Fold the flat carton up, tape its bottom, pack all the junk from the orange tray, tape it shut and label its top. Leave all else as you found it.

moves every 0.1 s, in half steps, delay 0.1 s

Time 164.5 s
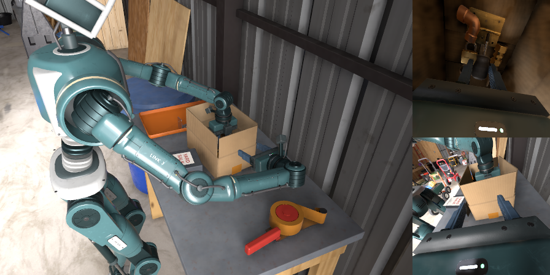C534 R538658467451519585586500550070e493640400 L518694516500600500588500548035e452626552

hold
L500500500500500500516
hold
hold
hold
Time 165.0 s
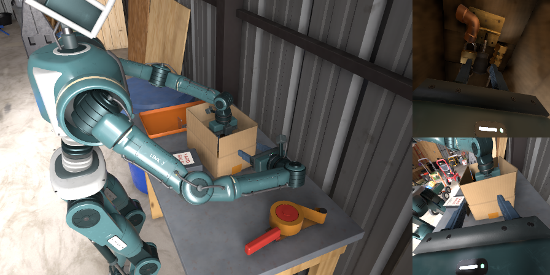C534 R538658467451519585586500550070e493640400 L518694516500600500588500548046e452626552

hold
hold
L500446500500500500514e505472517
L500390500e507450529
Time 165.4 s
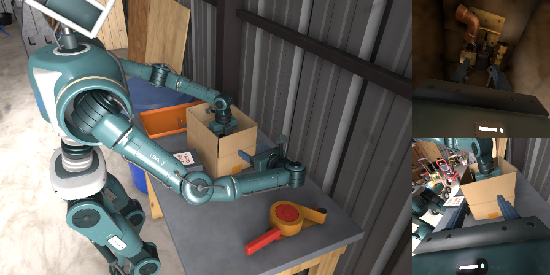C534 R538658467451519585586500550070e493640400 L518694516500600500588500548051e452626552

L500364500e510440529
L497368500e509442522
L491374511e505442526
L478384523500498500500
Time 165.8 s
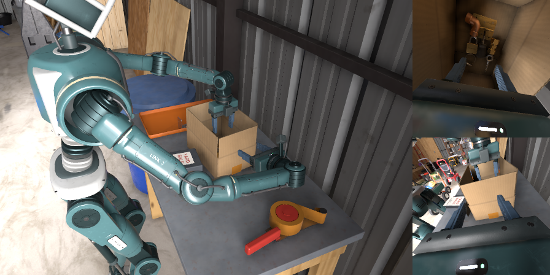C534 R538658467451519585586500550070e493640400 L517669516501600500588499548065e454615558

L454412550
L432440576499498501500
L420470590499496501500
L414486595
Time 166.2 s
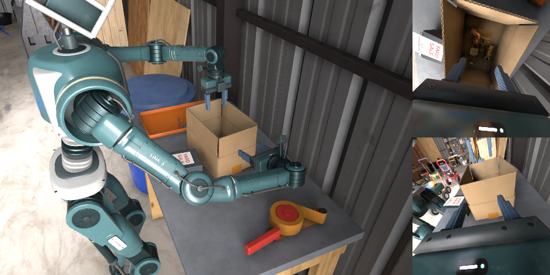C534 R538658467451519585586500550070e493641399 L508649526501600500587499549065e448607570

L409500597500498503500e404500582
L411510595500498503500
L412524594501498501500
L415538594501496501500
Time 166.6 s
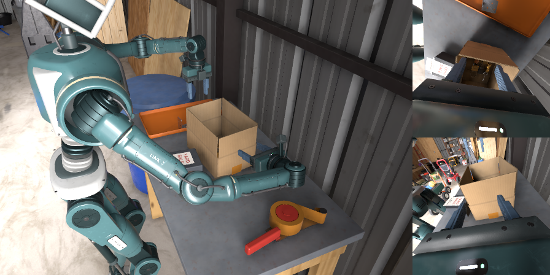C534 R538658467451519585586500550070e493640400 L490647546501600500586499551065e428608587

L424558583
L440570565499498501500
L466550537
L488520514500498500500
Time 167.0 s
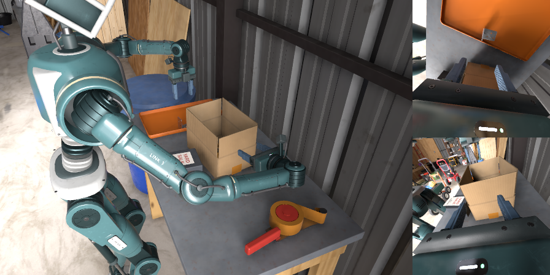C534 R538658467451519585586500550070e493640400 L474659564500600500585500552065e406610596

hold
L500500500
L500508503501500501470
L492544512
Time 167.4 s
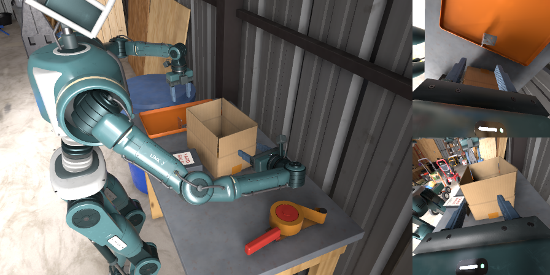C534 R538658467451519585586500550070e493640399 L472661566500600500585500553065e403611596

L485586522
L480606529500498500500e470520500
L480604526
L486596521
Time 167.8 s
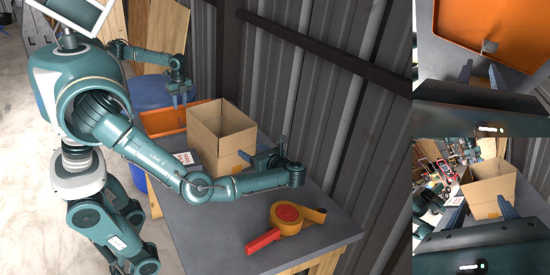C534 R538658467451519585586500550070e493640400 L470676569500600500584500554035e400614596

L493584510
L498562504
L499540501
L500518500
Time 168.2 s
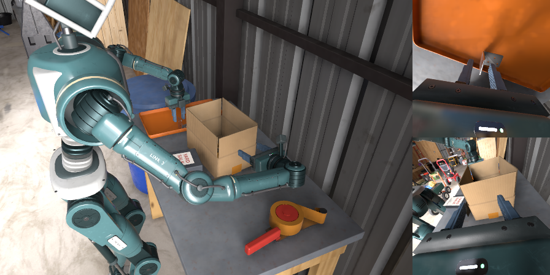C534 R538658467451519585586500550070e493640400 L468694572500600500584500554035e398620594

hold
hold
L500500500500500500465
hold
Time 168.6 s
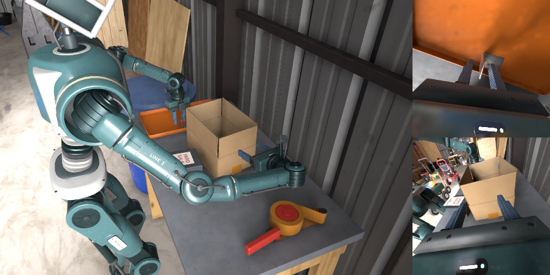C534 R538658467451519585586500550070e493640400 L468697572500600500584500554035e398621594

hold
hold
hold
hold
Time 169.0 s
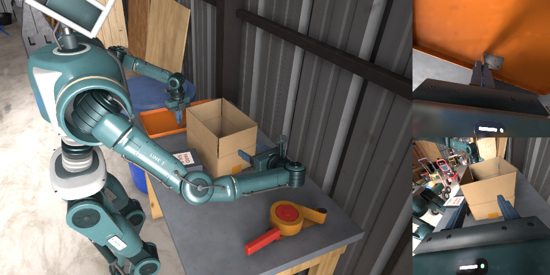C534 R538658467451519585586500550070e493640400 L467697572500600500584500554002e398621594

hold
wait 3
L503458497
L507414493
L515386486e508460512
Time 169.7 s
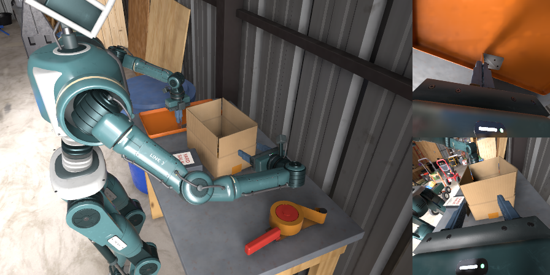C534 R538658467451519585586500550070e493640400 L468694572500600500584500554002e398620594

L525376477500502500500
L535376468
L543378461500502500500
L550382457500502500500
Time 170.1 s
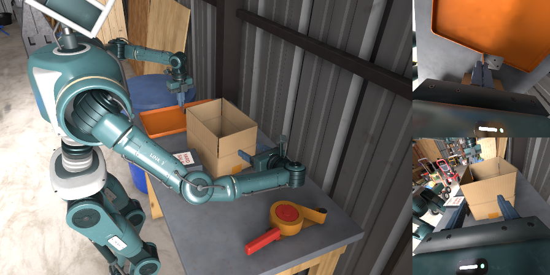C534 R538658467451519585586500550070e493640400 L473668568500600500585500553002e403613596

L554386453e579464482
L559392449499502501500e587456474
L565398443e588440468
L571410438500504500500e585414463
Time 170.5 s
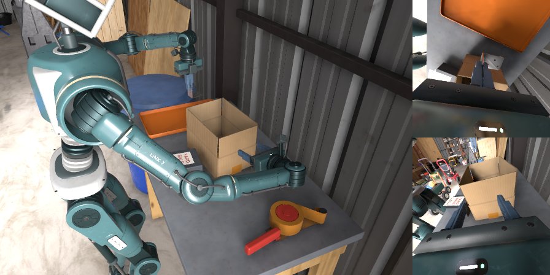C534 R538658467451519585586500550070e493640400 L484643558500600500586500552002e419605592

Re501500501 L579422433e583410451
L582464430500502497500e579450441
L581512431500502497500e576490435
L563568448499504499500e556528452
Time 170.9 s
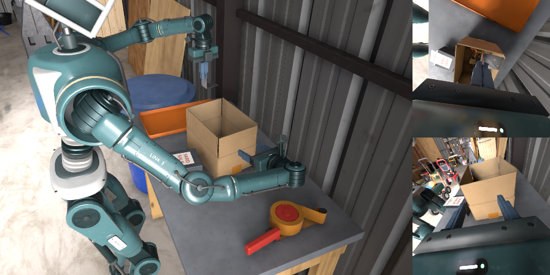C534 R538658467451519585586500550070e493640400 L501628544500600500587500550002e438590582

L544610465e531552469
L526632481
L513638491501502499500
L506636497
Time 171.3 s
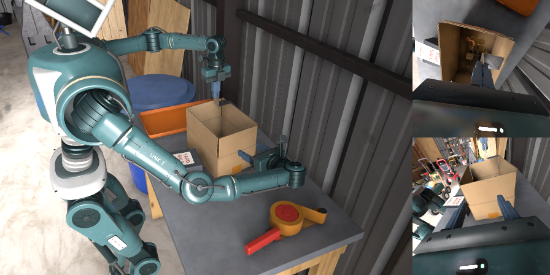C534 R538658467451519585586500550070e493640400 L511648535500600500587500549002e446598573

L501636499
L500632500
L500622500
L500592500
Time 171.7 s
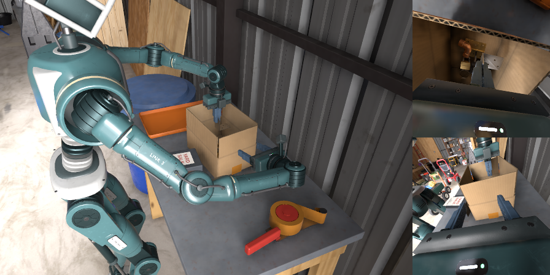C534 R538658467451519585586500550070e493640400 L512677534500600500588500548002e446613570

L500562500
L499532501
hold
hold
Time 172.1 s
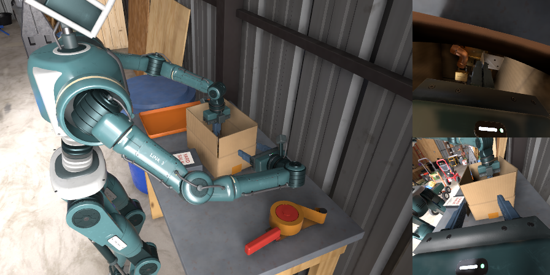C534 R538658467451519585586500550070e493640400 L512692534500600500588500548002e446620567

L500498500
L500500500500500500516
hold
L500500500
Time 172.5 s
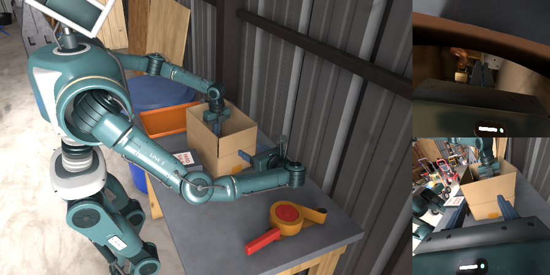C534 R538658467451519585586500550070e493640400 L512692534500600500588499548008e446620567

hold
hold
hold
R500500500500500500540 L501446499500500500512e504470513
L501394499e505444523
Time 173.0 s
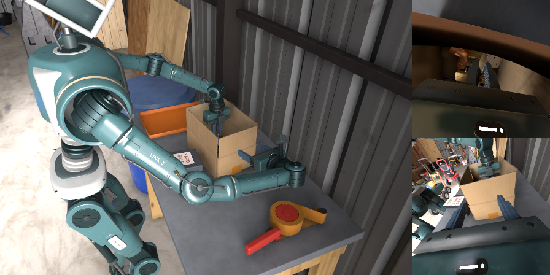C534 R538658467451519585586500550070e493640400 L512692534500600500588500548018e446620567

L500368500
R500500500500500497500 L497376500497500500500
R500502500496496484500 L501402499492500497500
R499502501492492467500 L501432499483500491500
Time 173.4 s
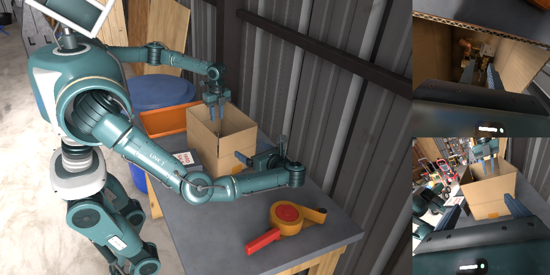C534 R538658467451519585586499550103e493641400 L512667534501600500588499548030e446609572

R496498504488486449500 L500464497474500486500
R493496504486482437500 L500482500468500483500
R491492505483476434500 L499488501464500481500
R488488508482472435500 L499484501464500481500
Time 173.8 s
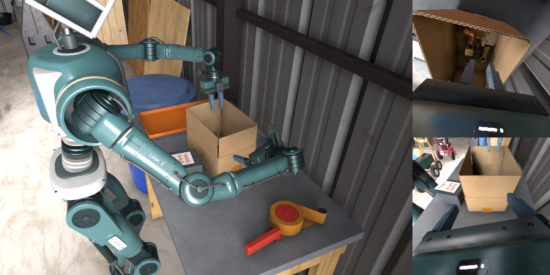C534 R537658468454543578577475559110e493639395 L512657534510598483588499548030e440608578

R488480511480466437500 L498480504464500481500e449518533
R488478511479462441500 L497478508465500480500
R487476512477460445500 L497478508465500480500
R485476511475458449500 L495478507464502481500
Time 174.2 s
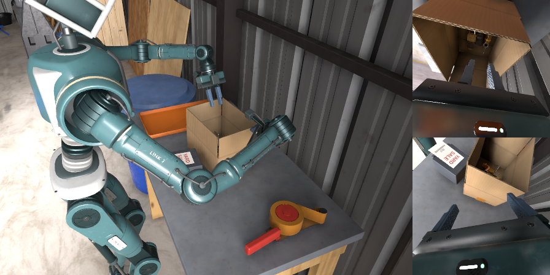C534 R534654470465572559543456579110e495634393 L511653535524588458587499548030e429613586

R488476508474454451500 L495476507464502481500
R490476507472452455500 L495478507465500480500
R490478507468450459500e532442520 L497480506465500480500
R493482504466448463500e535426517 L497480506464500481500
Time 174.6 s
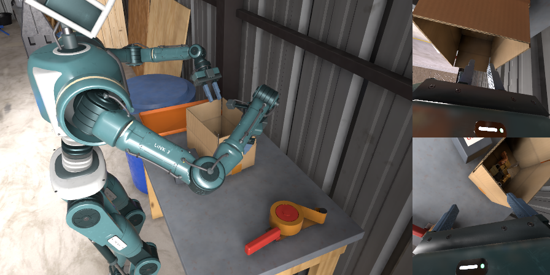C534 R532649471480592533498465594110e501627397 L511648536535569437588499548030e419619589

R497486497465446467500e532418517 L497484503464500481500
R500492494464450473500e526424522 L500488500467500482500
R502494496477468483500e515452516 L501492499479500489500
hold
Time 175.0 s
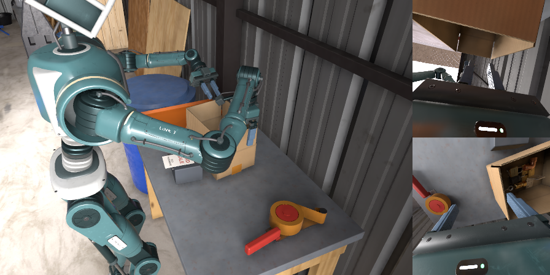C534 R531646472498600503456496590110e507610401 L510644537543545422587500549030e412626589

hold
hold
hold
hold
L499500499
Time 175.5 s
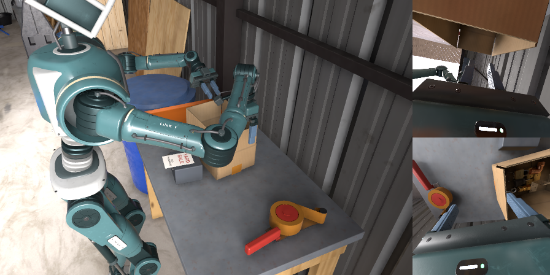C534 R531646471500600500452500588110e508608402 L510644537544542421587500549030e411627588

R497500500 L499502499
hold
R500500500
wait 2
B500502500
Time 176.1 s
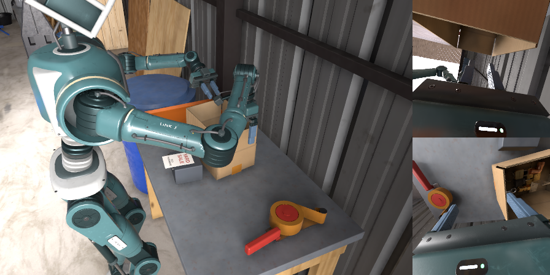C534 R531646471500600500452500588110e508609402 L510644537544543421587500549030e411627588

B500508500
B499516500
B499523499
B499528499
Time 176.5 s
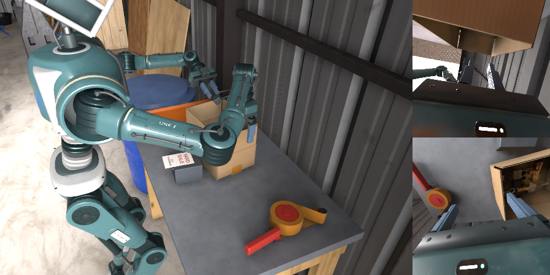C534 R529646474500600500452500588110e506609405 L509644540544543421587500549030e410627591

B499531499
B499531499
B499530499
B499525499
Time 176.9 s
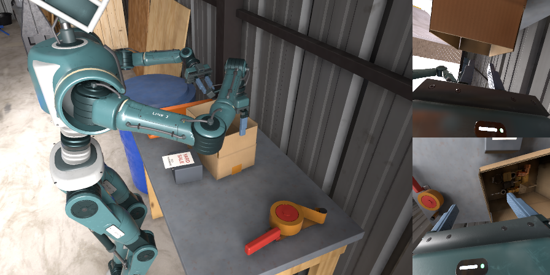C534 R524646485500600500452500588110e501609416 L504644551544543421588500548030e405627603

B499518500
B499511500
hold
hold
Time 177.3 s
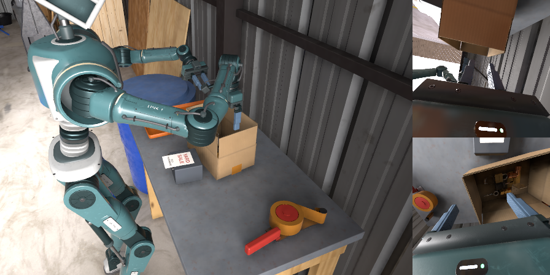C534 R520646493500600500452500588110e497609424 L500644559544542421588500548030e401627610

hold
hold
hold
hold
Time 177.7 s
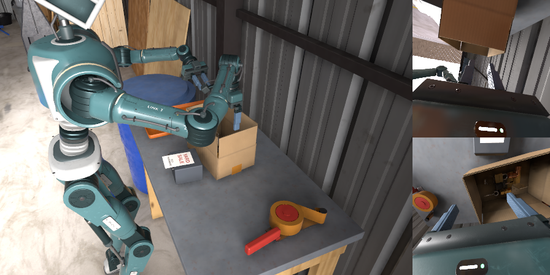C534 R520646493500600500452500588110e497609423 L500644559544543421588500548030e401627610

hold
R499522501 L502532490
R494544503500498500500 L504562480
R491552505 L505572476500498500500
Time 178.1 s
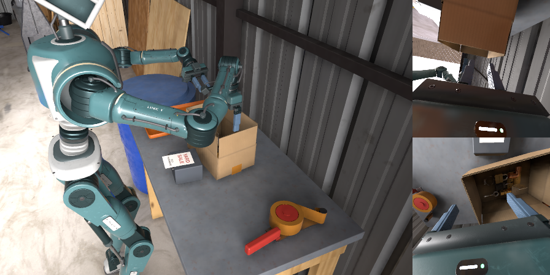C534 R520649493500600500452500588110e497609423 L500649557544542421588500548030e401628610

R491546508500498500500 L505562476
R491536514 L507546475
R489528518 L511532476
R488518522 L514514477
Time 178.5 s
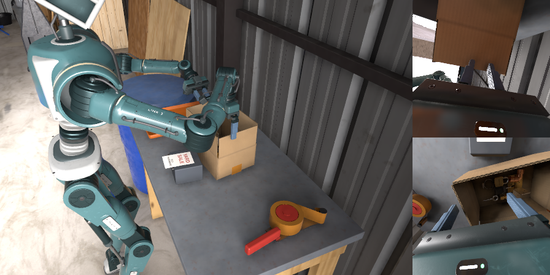C534 R518658495500600500451500587110e496614424 L502660552544542421587500549030e402634606

R485512522 L512504478
R489506515 L508498485
hold
hold
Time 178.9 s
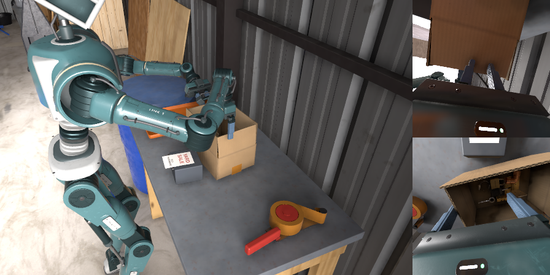C534 R516660499500600500451500587110e496616427 L504661548545542421587500549030e405635604

hold
R494504514 L509506483
R486508526 L518512467
R482514533 L522518458
R482520533 L523524460
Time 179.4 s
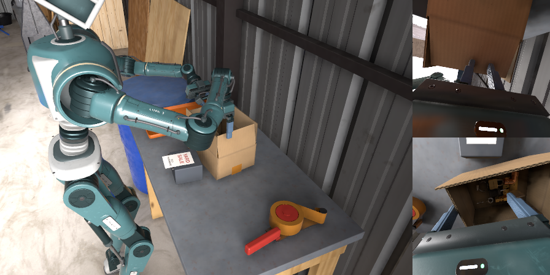C534 R514661501500600499451501587110e496616429 L505662545545542421587500549030e407636602

R483524532 L520530463
R483528529 L518534467
R485532528 L515538470
R486536526 L512534475
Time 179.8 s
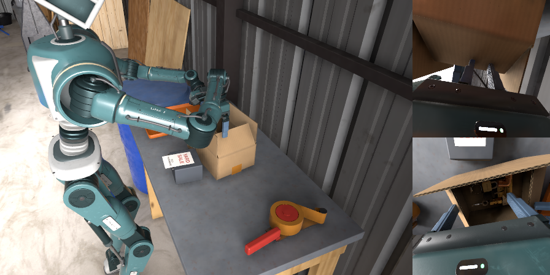C534 R511665507500600499451501587110e496618435 L509667538545542421587500549030e412639598

R488542522 L509524483
R491546519 L505516490
R494548514e494516508
R494548511 L497502506
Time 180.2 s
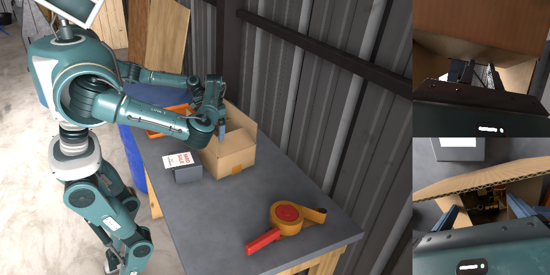C534 R508672512500600499452501587110e495622439 L511672535544542421587500549030e414641594

R497536506 L481488536494500497500e474496521
R497522503 L466474569488500492500e452496533
R497512503 L461466590483500491500
L476466592481500491500
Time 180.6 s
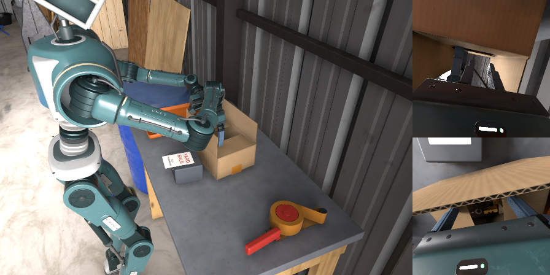C534 R508678513500600500452500588110e494624440 L507670542546538419587500549030e408641598

R497508503501498501500 L518476581479500489500
L561488561479500489500
L577494519483502491500
L570498479490500495500
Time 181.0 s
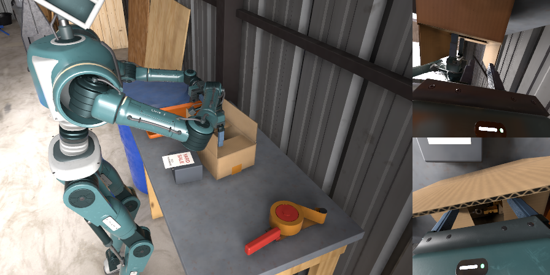C534 R508679513500600500452501587110e494624439 L510665559548522415587500549030e410641597

L554500453
L541500447500500500500
L523502463
L509502486
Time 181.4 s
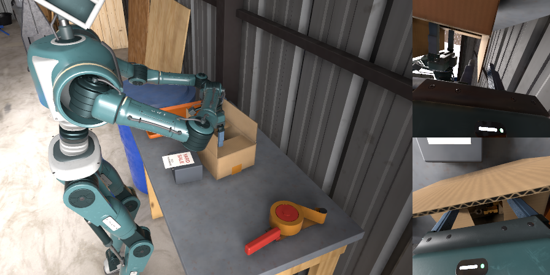C534 R508679513500600500452500587110e494624440 L522664552548517414587500549030e423640588

hold
hold
L500500500500500497470
L499502499503500494500
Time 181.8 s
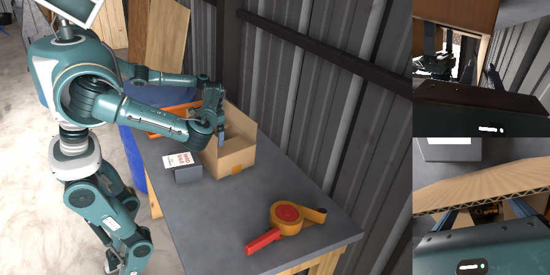C534 R508679513500600500452500587110e494624440 L523664550548517414587500549030e424640587

L492502494511500482500
L485504492518500467500
L481506491525500456500e460524512
L479510489526500452500e457524509
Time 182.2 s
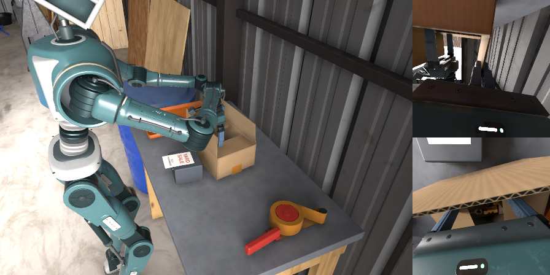C534 R508679513500600500451500587110e494624440 L521664549550517415586485548003e420643588

L478512488529500449500
L479516489529500449500
L481518491529500449500
L483522491529500449500
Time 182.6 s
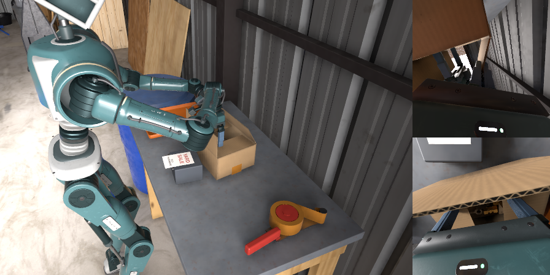C534 R508679513500600500451500587110e494624440 L517666546556515419574446541003e411648588

L483524491529500449500
L488524492528500450500
L493516495517500468500
hold
